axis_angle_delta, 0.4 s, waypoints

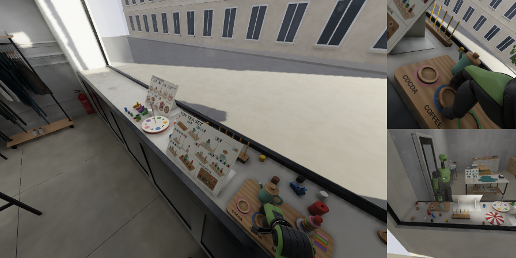R 390 -184 36, 0 0 -100, 99 -11 0, 52, tips 15 12 125, 25 79 125, 6 78 125, -11 43 56. Base. Camera 130 29 672, 73 26 -63, 34 -94 0

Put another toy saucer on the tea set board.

position: 0.0 0.0 0.0; rotation: -0.84 -0.25 -0.49 0.1; gripper: 5.7; thumb: 0.0 -0.3 0.0; index: 0.0 0.3 0.0; middle: 0.0 0.3 0.0; ring: 0.0 0.0 0.0
base: 0.0 0.0 0.0
